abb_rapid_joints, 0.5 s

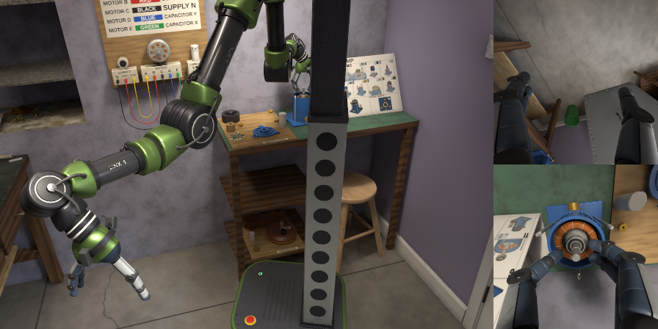R joints 93 5 95 -35 -80 -117, -2 -661 165, 0 0 -100, 91 42 0, 37, tips 0 -28 146, 12 26 147, -12 27 146. L joints 60 33 62 -37 -112 -69, 298 723 209, 0 0 -100, -100 0 0, 126, tips 0 75 145, 12 -74 147, -12 -74 147. Torso joints 817. Base. Camera -110 1235 806, 19 -85 -49, -98 -19 -5
T_ROB_R: MoveAbsJ [92.5,4.5,94.9,-35.4,-80.4,-117.4], vmax, fine, tool0;
T_ROB_R: g_MoveTo 37.1;
T_ROB_R: Set_thumb [0.0,-27.8,145.6];
T_ROB_R: Set_index [11.5,26.2,146.5];
T_ROB_R: Set_middle [-11.5,26.6,146.5];
T_ROB_L: MoveAbsJ [60.2,32.7,61.6,-37.1,-112.2,-69.1], vmax, fine, tool0;
T_ROB_L: g_MoveTo 126.1;
T_ROB_L: Set_thumb [0.0,75.2,145.4];
T_ROB_L: Set_index [11.5,-74.1,146.5];
T_ROB_L: Set_middle [-11.5,-74.1,146.5];
Set_torso [817.3];
Set_base [0.0,0.0,0.0];

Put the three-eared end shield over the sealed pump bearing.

T_ROB_R: MoveAbsJ [89.9,0.5,105.7,-34.7,-85.1,-122.1], vmax, fine, tool0;
T_ROB_R: g_MoveTo 105.9;
T_ROB_R: Set_thumb [0.0,-66.5,145.9];
T_ROB_R: Set_index [11.5,65.0,146.8];
T_ROB_R: Set_middle [-11.5,64.8,146.7];
T_ROB_L: MoveAbsJ [60.2,32.8,61.6,-37.0,-112.2,-69.1], vmax, fine, tool0;
Set_base [0.0,-0.1,0.0];
